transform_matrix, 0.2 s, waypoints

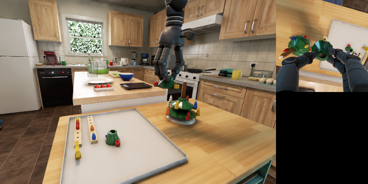R 656 -186 252, 0 0 -100, 16 99 0, 30, tips 0 -26 176, 15 26 178, -15 26 178. Base. Camera 370 261 318, 69 -67 -26, -69 -72 3
matrix: -0.988 0.156 0.001 0.656 0.156 0.988 0.003 -0.186 0.000 0.003 -1.000 0.252; gripper: 0.030; thumb: 0.000 -0.026 0.176; index: 0.015 0.026 0.178; middle: -0.015 0.026 0.178
base: 0.000 0.000 0.000

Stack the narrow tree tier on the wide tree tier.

matrix: -0.894 0.449 -0.002 0.661 0.449 0.894 -0.004 -0.282 0.000 -0.004 -1.000 0.281; gripper: 0.016; thumb: 0.000 -0.009 0.169; index: 0.015 0.011 0.173; middle: -0.015 0.012 0.173
